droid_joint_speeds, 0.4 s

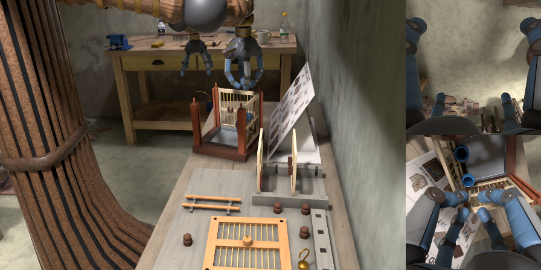R joints 7 76 -93 88 75 -85 -17, 623 158 256, 1 2 -100, -15 99 2, 30, tips 0 -25 179, 25 0 179, 0 25 179, -24 0 179. L joints 42 57 70 53 -52 -84 41, 366 938 105, 0 0 -100, 67 -74 0, 195, tips 0 110 179, 110 0 179, 0 -110 179, -110 0 179. Torso joints 493. Camera 584 -1123 673, -9 89 -44, 100 7 -7

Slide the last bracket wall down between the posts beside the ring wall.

[0.40, -0.03, -0.03, 0.12, -0.04, -0.03, 0.39, 0.85, 0.000, 0.000, 0.000, 0.000, 0.000, 0.000, 0.000, 0.000, 0.000, 0.000, 0.000, 0.000, 0.01, 0.00, 0.00, -0.01, 0.00, 0.00, 0.00, 0.00, 0.000, 0.000, 0.000, 0.000, 0.000, 0.000, 0.000, 0.000, 0.000, 0.000, 0.000, 0.000, -0.001]
